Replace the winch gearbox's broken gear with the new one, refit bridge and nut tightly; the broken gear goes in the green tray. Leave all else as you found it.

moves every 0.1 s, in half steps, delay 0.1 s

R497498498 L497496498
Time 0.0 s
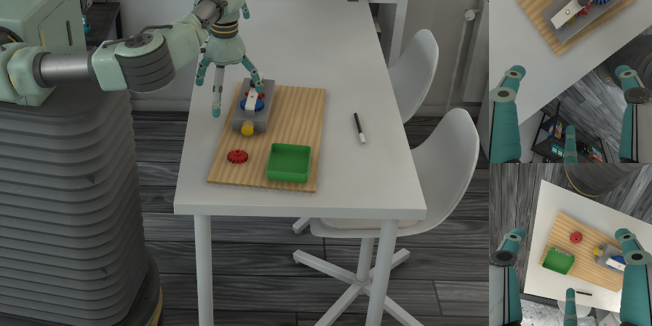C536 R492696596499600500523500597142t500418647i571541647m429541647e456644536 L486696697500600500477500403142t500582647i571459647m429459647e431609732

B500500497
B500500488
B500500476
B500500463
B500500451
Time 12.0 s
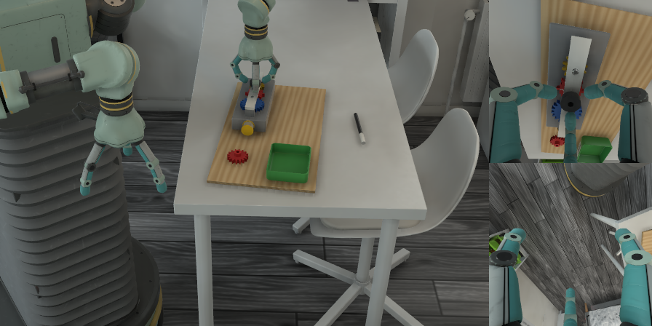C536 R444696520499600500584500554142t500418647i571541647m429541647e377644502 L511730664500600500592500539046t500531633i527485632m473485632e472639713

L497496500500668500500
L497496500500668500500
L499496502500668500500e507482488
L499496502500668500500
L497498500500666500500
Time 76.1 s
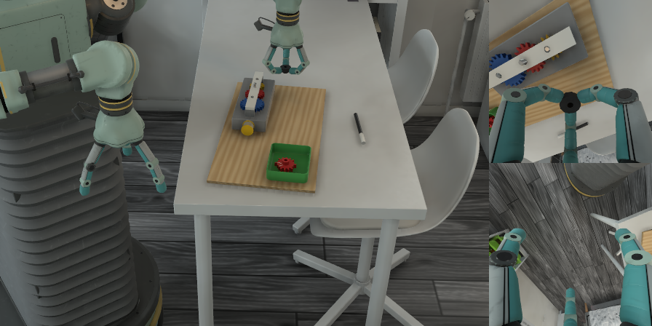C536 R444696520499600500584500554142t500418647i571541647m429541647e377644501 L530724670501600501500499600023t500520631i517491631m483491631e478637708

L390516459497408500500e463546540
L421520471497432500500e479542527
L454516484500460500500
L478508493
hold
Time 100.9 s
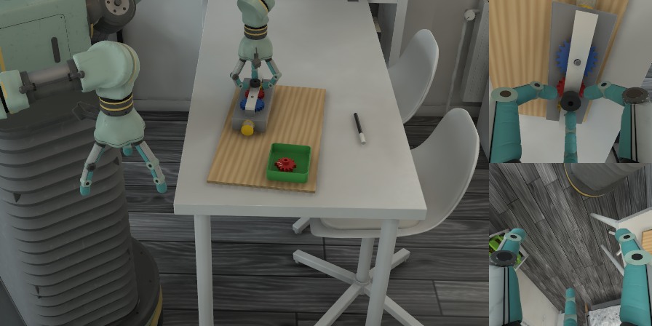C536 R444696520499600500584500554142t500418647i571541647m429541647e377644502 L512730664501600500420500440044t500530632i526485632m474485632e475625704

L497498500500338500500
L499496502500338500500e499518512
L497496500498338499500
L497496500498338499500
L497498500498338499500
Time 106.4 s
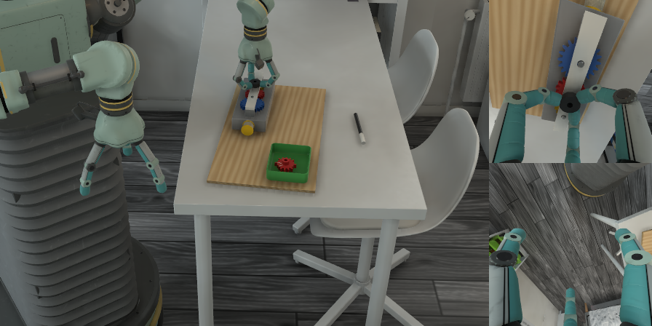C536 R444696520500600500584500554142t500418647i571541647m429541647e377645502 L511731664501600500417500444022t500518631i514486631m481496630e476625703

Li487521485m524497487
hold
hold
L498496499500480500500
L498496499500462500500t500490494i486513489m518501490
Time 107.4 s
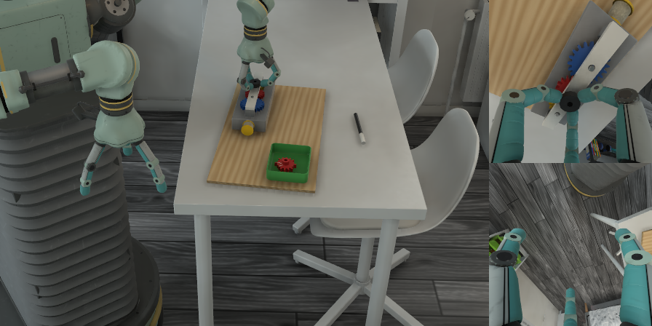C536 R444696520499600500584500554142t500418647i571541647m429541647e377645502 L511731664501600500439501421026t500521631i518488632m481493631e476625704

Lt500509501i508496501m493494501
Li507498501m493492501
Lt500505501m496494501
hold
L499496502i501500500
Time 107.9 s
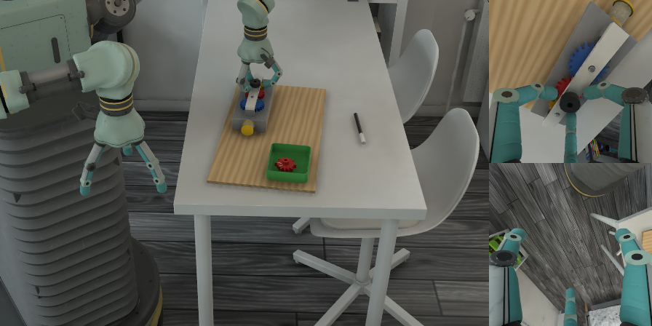C536 R444696520499600500584500554142t500418647i571541647m429541647e377645502 L511731663500600500439500421043t500530632i525485632m474485632e476625704

L499486502
L497476500
L497464500
L496454499t500503501i504498502m497498502
L493436499t500506507i511494512m490494513
L487418497t500512513i511494513m489494513
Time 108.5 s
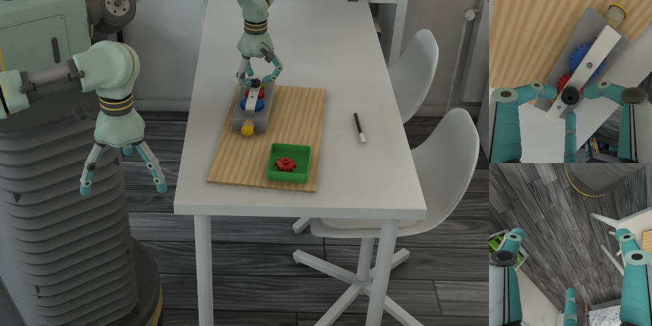C536 R444696520499600500584500554142t500418647i571541647m429541647e377645502 L511726663501600500439501421047t500532633i527484634m472484634e474623704

L472402493
L453394486
L433400478t500502501
L420414475
L425438476e444478512
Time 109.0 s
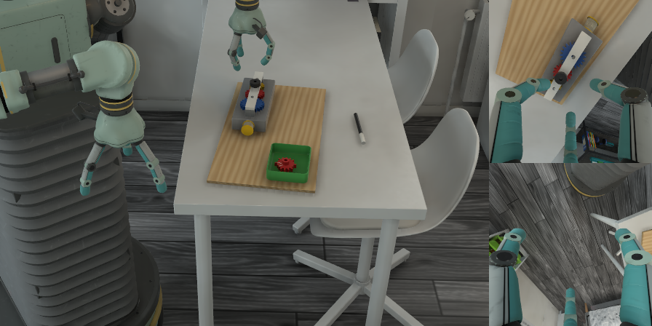C536 R444696520499600500584500554142t500418647i571541647m429541647e377645502 L504708661501600500439501421070t500542646i537478646m462479645e463613704

L436458480e461502520
L459478488e481514521
hold
hold
hold
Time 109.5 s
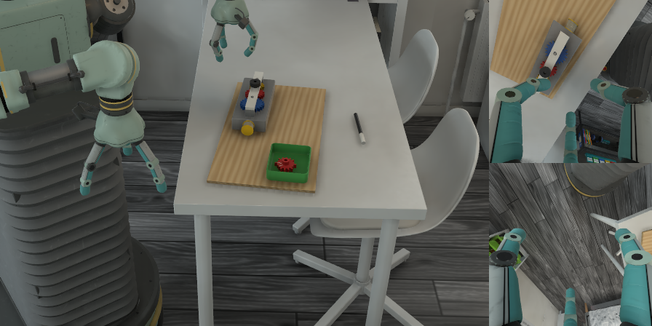C536 R444696520499600500584500554142t500418647i571541647m429541647e377645502 L495701658501600500439501421070t500543645i537478646m462479645e454611707

hold
hold
hold
hold
hold
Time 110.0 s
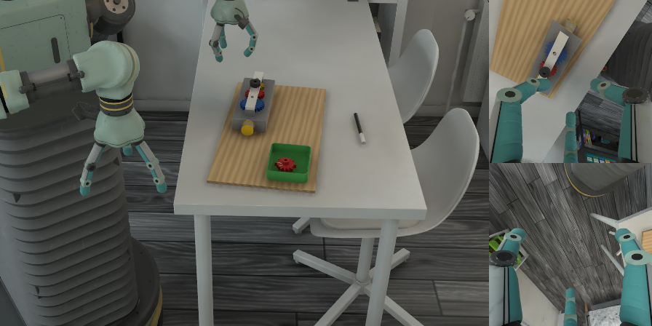C536 R444696520499600500584500554142t500418647i571541647m429541647e377645502 L495701658500600500439501421070t500543645i537478646m462479645e454611707

hold
hold
hold
hold
hold
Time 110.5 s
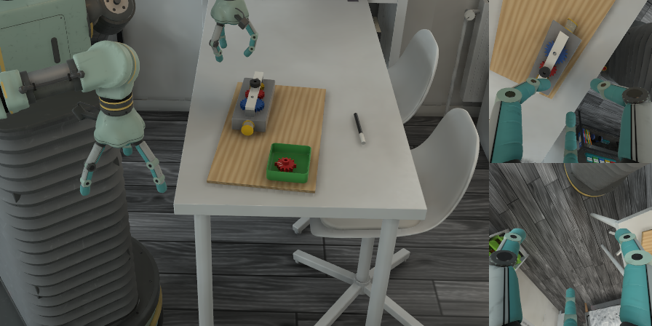C536 R444696520499600500584500554142t500418647i571541647m429541647e377645502 L495701658500600500439500421070t500543645i537478646m462479645e454611707

done
